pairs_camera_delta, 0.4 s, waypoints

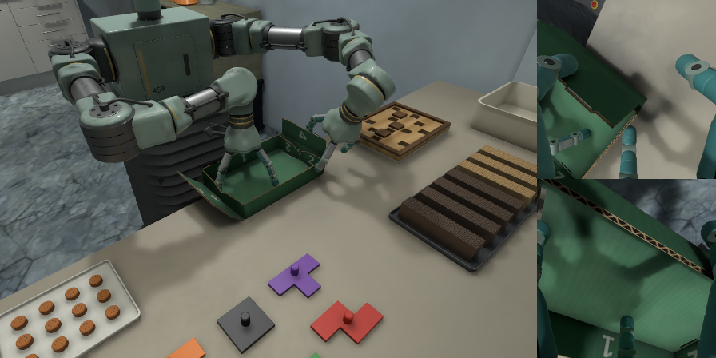R -62 -8 879, 2 82 57, 76 -39 53, 142, tips 0 -83 146, 71 41 147, -72 42 146. L 146 -79 879, -25 43 87, 96 -1 28, 104, tips 0 60 147, 52 -29 147, -55 -27 146. Base. Camera 1364, -1 -79 -61

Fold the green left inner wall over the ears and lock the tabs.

R: position x=-2 y=+11 z=+10 rotation rx=+2.9 ry=-0.4 rz=+0.4 grip=-8 thumb thumb_x=+0 thumb_y=+12 thumb_z=+4 index index_x=-2 index_y=-1 index_z=+1 middle middle_x=+10 middle_y=-1 middle_z=+3 | L: position x=-37 y=+24 z=-16 rotation rx=-10.6 ry=+2.4 rz=-2.8 grip=-1 thumb thumb_x=+0 thumb_y=+0 thumb_z=+0 index index_x=+1 index_y=-2 index_z=+0 middle middle_x=+4 middle_y=-4 middle_z=+1 | base forward=+0 left=+0 turn_left=+0.0
